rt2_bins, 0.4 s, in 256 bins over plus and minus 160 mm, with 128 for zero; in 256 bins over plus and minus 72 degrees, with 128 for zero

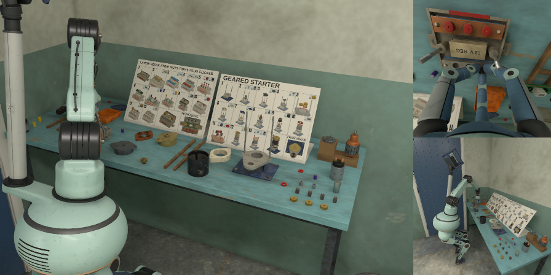R 400 342 51, 0 -1 -100, 39 92 0, 8, tips 0 -13 146, 11 5 147, -10 6 147. Base. Camera -873 -811 783, 81 38 -44, 43 -90 1

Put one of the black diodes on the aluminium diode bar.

0 128 128 128 128 128 128 227 128 118 131 139 134 132 116 135 133 128 128 128
